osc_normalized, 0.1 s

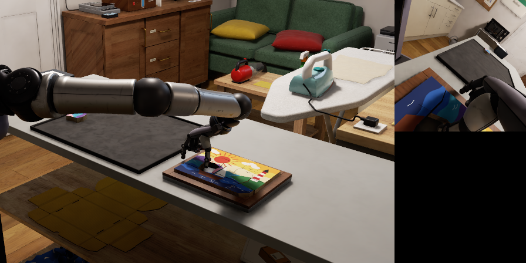R 349 -479 876, -20 9 -98, 34 94 2, 45, tips 13 0 104, 12 79 105, 6 37 61, -9 34 55. Base. Camera -913 -849 1522, 88 26 -39, 29 -96 3

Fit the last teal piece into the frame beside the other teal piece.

[0.038, 0.091, 0.038, -0.001, -0.010, -0.050, -0.10, 0.000, 0.000, 0.000, 0.000, 0.000, 0.000, 0.000, 0.000, 0.000, 0.000, 0.000, 0.000, 0.000, 0.000, 0.000]
